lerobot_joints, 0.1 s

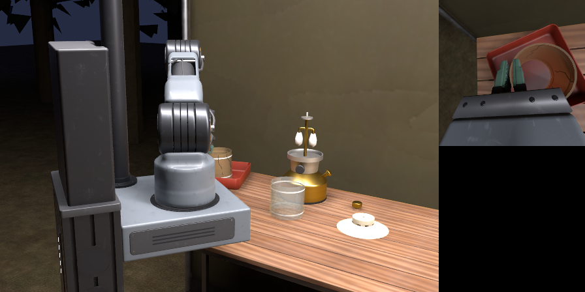R joints -73 59 81 -102 27 -54, 332 595 103, 61 48 -63, 62 -78 1, 8. Torso joints 526. Base. Camera -268 -1052 588, 35 90 -26, 93 -36 1
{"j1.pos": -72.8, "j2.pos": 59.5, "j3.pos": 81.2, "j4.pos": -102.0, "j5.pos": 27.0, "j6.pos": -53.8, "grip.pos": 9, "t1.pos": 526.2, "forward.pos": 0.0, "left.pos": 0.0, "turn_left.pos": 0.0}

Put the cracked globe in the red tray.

{"j1.pos": -72.8, "j2.pos": 59.6, "j3.pos": 81.2, "j4.pos": -102.0, "j5.pos": 27.0, "j6.pos": -53.8, "grip.pos": 6, "t1.pos": 525.9, "forward.pos": 0.0, "left.pos": 0.0, "turn_left.pos": 0.0}
